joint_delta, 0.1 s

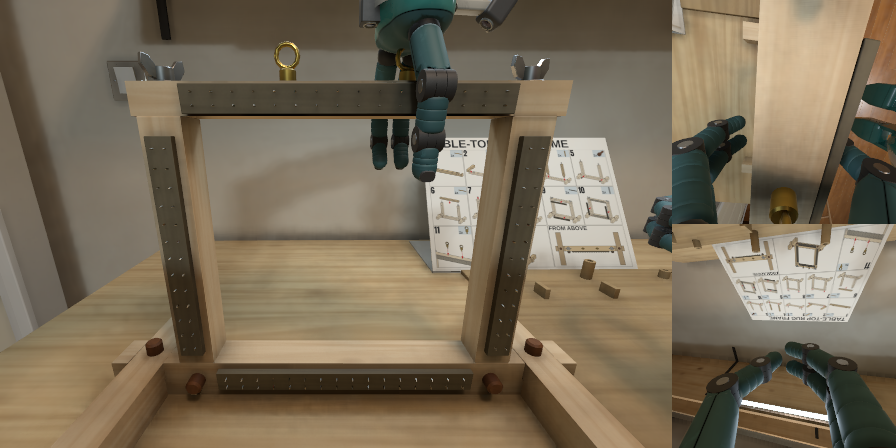R joints 3 19 6 123 151 24 135, 511 -377 183, 97 -20 14, 20 98 -1, 3, tips 0 -11 146, 12 9 147, -12 10 147. L joints 112 26 -72 75 101 -95 78, 470 -61 248, -1 0 -100, -100 -7 1, 83, tips 0 51 146, 12 -50 147, -12 -50 147. Torso joints 466. Base. Head 0 16. Camera 200 0 262, 96 0 -28, 0 -100 0

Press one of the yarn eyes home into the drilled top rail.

R500500500499500500500500t500500500i500500500m500500501 L500500500499500500499501t500500500i500500500m500500500 B500500500
